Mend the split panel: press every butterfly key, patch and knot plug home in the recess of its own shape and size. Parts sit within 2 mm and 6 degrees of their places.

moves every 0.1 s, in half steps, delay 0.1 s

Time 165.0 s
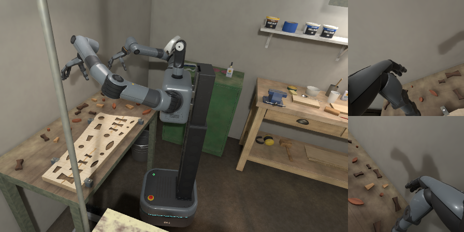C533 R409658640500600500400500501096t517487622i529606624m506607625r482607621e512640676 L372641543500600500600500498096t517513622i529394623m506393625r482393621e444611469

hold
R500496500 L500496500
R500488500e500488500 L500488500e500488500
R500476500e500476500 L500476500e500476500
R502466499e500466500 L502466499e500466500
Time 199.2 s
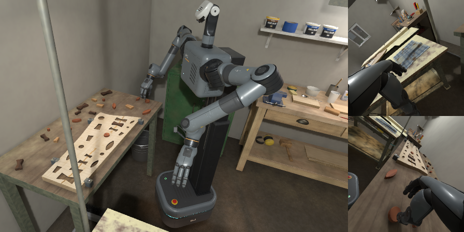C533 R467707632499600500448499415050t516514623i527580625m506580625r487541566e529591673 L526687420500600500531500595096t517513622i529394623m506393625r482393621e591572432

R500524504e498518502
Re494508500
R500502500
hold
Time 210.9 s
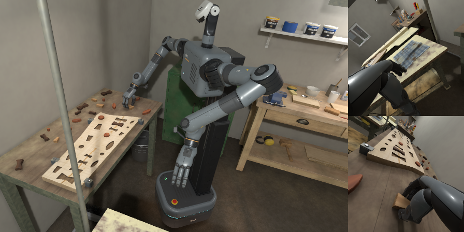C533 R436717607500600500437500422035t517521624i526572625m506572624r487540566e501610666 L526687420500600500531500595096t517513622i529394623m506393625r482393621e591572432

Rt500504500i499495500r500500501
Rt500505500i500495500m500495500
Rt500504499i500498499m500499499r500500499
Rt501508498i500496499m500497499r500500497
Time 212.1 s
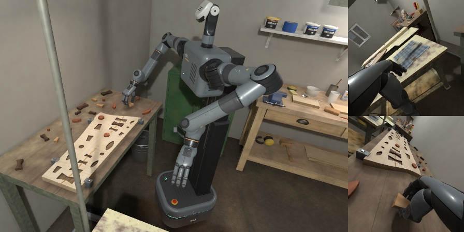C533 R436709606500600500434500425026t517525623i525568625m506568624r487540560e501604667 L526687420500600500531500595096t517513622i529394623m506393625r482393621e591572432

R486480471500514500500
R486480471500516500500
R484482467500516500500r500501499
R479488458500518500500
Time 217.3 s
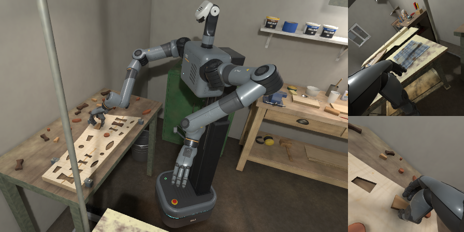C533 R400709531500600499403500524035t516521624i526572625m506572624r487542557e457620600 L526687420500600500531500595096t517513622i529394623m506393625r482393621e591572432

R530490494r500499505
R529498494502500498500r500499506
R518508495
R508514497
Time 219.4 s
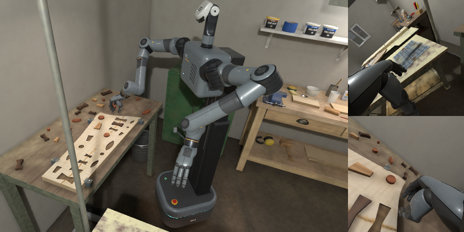C533 R421705570500600499406500535027t517526623i526569625m506568624r487540566e464609636 L526687420501600500531500595096t517513622i529394623m506393625r482393621e591572432

R537502601500508500500
R537500601502510498500e546462555
R537500599502510500500e547458549
R537500599500508500500
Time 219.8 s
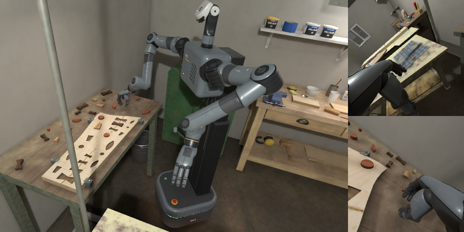C533 R430705592500600499409500541028t517525624i526569625m506569624r487540567e475602650 L526687420500600500531500595096t517513622i529394623m506393625r482393621e591572432

R537500599500508498500
R537500601500508500500
R537502601500508500500
R537502601500508500500
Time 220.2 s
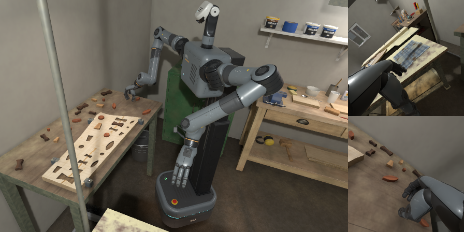C533 R438705614500600500412500547028t517525624i526569625m506569624r487540567e488593660 L526687420500600500531500595096t517513622i529394623m506393625r482393621e591572433

R537502599500508500500
R534508587500508500500
R525518568500506500500
R513528539
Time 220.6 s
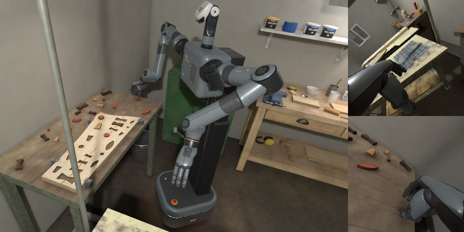C533 R446706636499600500415500552028t517525624i526569625m506569624r487540567e498585665 L526687420500600500531500595096t517513622i529394623m506393625r482393621e591572433

R503530514500502500500
R500518500
hold
R500500500
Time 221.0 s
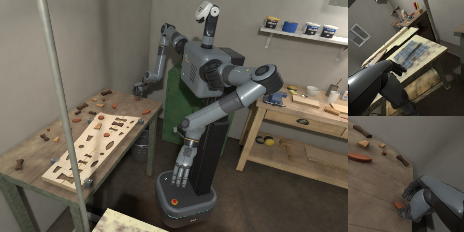C533 R447711641499600499415500553028t517525624i526569625m506569624r487540567e497588665 L525687420501600500531500595096t517513622i529394623m506393625r482393621e591572433

hold
R500500500
hold
hold
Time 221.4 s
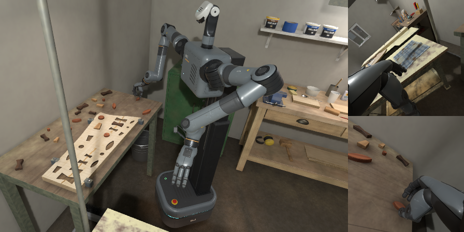C533 R448711641499600499415500553028t517525624i526569625m506569624r487540567e497588665 L526687420500600500531500595096t517513622i529394623m506393625r482393621e591572433

R500510498
R502520498t500504500i500497500m500498500
R502526500502500498500t500509500i499492500m500492500
R500524502t500507500i499493500m500494500
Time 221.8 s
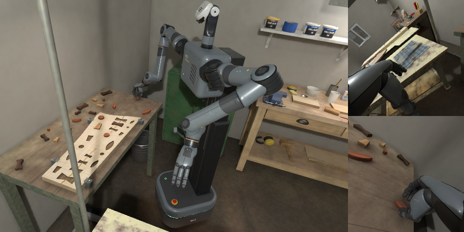C533 R448713640499600499416500554027t517525624i525569625m506569624r487540567e496590665 L526687420500600500531500595096t517513622i529394623m506393625r482393621e591572433

R500516500500500500500t500505499i500498500m500498500r500500499
Rt500502500i500498500m500499500r500500501
R500502500t500500499i500499500m500495500
Rt500499500i500499500m500495500r500500501
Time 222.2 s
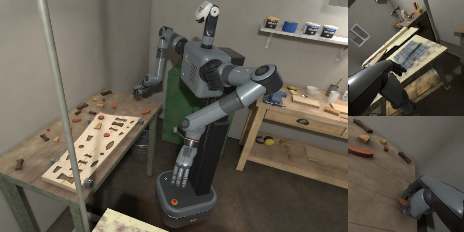C533 R448717641500600500416500554015t517532624i525564625m506564624r487540566e495592664 L526687420501600500531500595096t517513622i529394623m506393625r482393621e591572433

Rt500501500i500499500m500501500
Rt500507499i500496499m500500499r500500499
Rt501512497i500494498m500498498r500500497
Rt501512496m500495498
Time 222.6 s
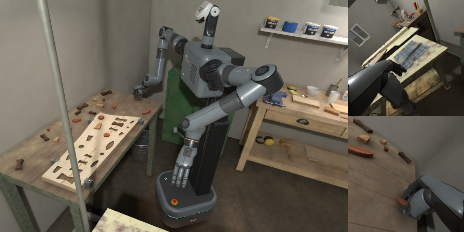C533 R448717641500600500416500554014t517532624i525562625m506562624r487540567e494593664 L526687420500600500531500595096t517513622i529394623m506393625r482393621e591572433

Ri499494498m500494498r500500497
Ri499493498r500500497
R500494500t501511497r500500497
R500470498r500500497
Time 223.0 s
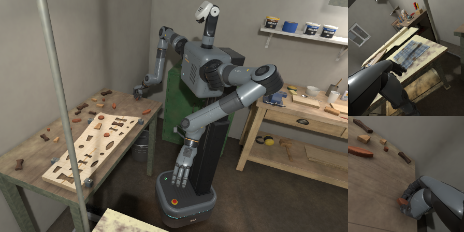C533 R448717641500600500416500554011t517534623i525562625m506561624r487540563e494593664 L526687420500600500531500595096t517513622i529394623m506393625r482393621e591572433

R501444492t502512497r500500497
R501438462
R503450428r500501497
R503472406500498500500e473512490
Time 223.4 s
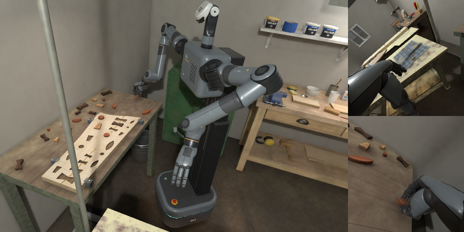C533 R448707637500600500416500554011t517534623i525562625m506561624r487540560e498586665 L526687420500600500531500595096t517513622i529394623m506393625r482393621e591572433

R501492398
R500500394r500501498
R502502392
R504500394500498500500
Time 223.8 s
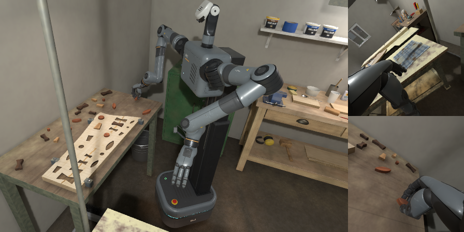C533 R448704615500600500415500553011t517534623i525562625m506561624r487541558e490592662 L526687419501600500531500595096t517513622i529394623m506393625r482393621e591572432

R504500394e437554451
R502500394e436552443
R502500394e440554436
R502500392500498500500
